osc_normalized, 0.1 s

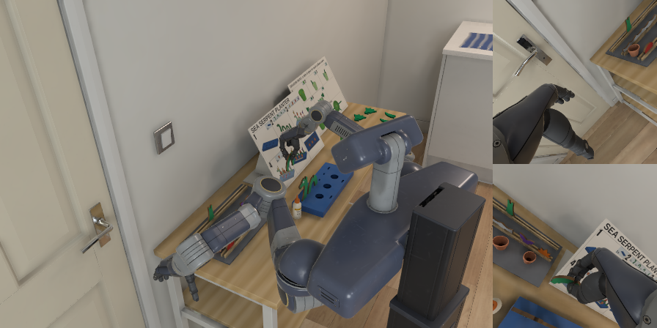R 614 -333 951, 0 0 -100, 97 25 0, 1, tips 15 37 124, 24 53 125, 6 54 125, -10 43 56, -22 42 51. L 398 340 951, 0 0 -100, -100 0 0, 96, tips 15 12 123, 21 -106 124, 4 -106 125, -13 -107 122, -28 -104 102. Base. Camera -373 765 1891, 63 -55 -55, -69 -72 -5

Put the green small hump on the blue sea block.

[-0.024, -0.138, 0.002, 0.000, 0.000, 0.000, 1.00, 0.000, 0.000, 0.000, 0.000, 0.000, 0.000, 0.000, 0.000, 0.000, 0.000, 0.000, 0.000, 0.000, 0.000, 0.000, 0.000, -0.002, 0.001, 0.000, 0.000, 0.000, -1.00, 0.000, 0.000, 0.000, 0.000, 0.000, 0.000, 0.000, 0.000, 0.000, 0.000, 0.000, 0.000, 0.000, 0.000, 0.000, 0.000, 0.000, 0.000]
